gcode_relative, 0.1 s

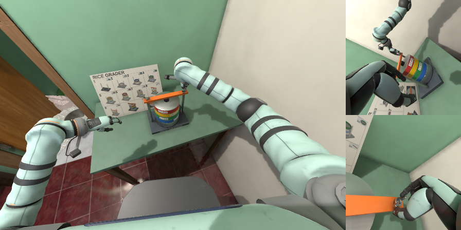R 600 -123 243, 0 0 -100, 89 -46 0, 16, tips 10 20 104, 13 60 106, 6 37 58. L 391 219 236, 38 -20 -90, -40 84 -36, 22, tips 13 -15 104, 13 -64 105, 6 -37 63. Base. Head -5 49. Camera 94 -6 671, 61 -6 -79, -9 -100 1

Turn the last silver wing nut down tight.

T1 G91 G1 X0.2 Y0.0 Z5.3 A0.0 B0.0 C0.0 S20.3
T1 M100 (thumb) 0.4 -2.9 0.2
T1 M100 (index) -0.3 3.2 -0.1
T2 G91 G1 X0.0 Y0.0 Z0.0 A0.0 B0.0 C0.0 S22.6
